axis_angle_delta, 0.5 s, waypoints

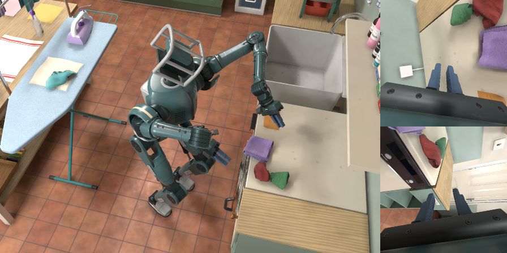R 405 -44 924, 97 2 -25, 25 0 97, 40. L 523 224 1041, 74 -7 -66, -66 5 -75, 14. Base. Camera 872 -925 2458, -38 48 -79, 78 62 0

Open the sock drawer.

right position: 3.4 -4.4 -1.2; rotation: 0.68 0.60 -0.43 34.1; gripper: 5.0
left position: 0.0 0.0 0.0
